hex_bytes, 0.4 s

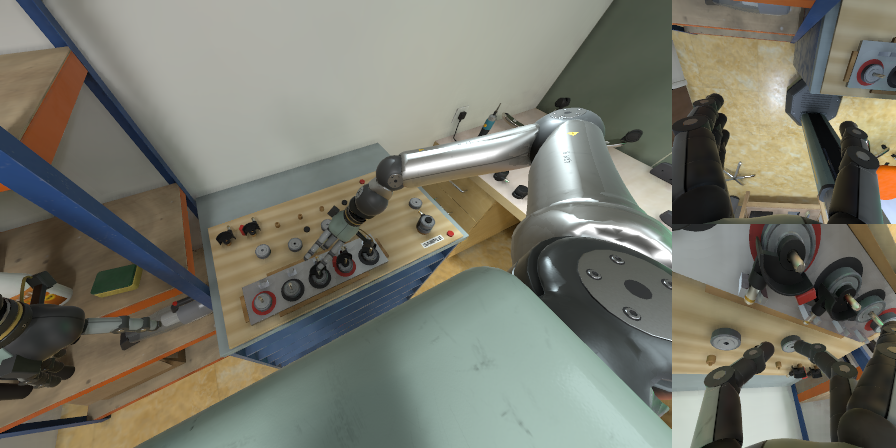R -24 599 368, -46 88 7, -44 -17 -88, 22, tips 0 -20 145, 23 101 130, 0 19 147, -23 101 130. L -410 446 56, 0 100 0, 90 0 43, 126, tips 0 76 145, 23 -74 147, 0 -74 147, -23 -74 147. Base. Camera 1551, 0 81 58, 100 0 0

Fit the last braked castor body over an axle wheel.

3AA878A2E8258347D7D3B8008008008008008008008008008008008007FC7F9801800800800000800800800800800800800800800800800800800800800
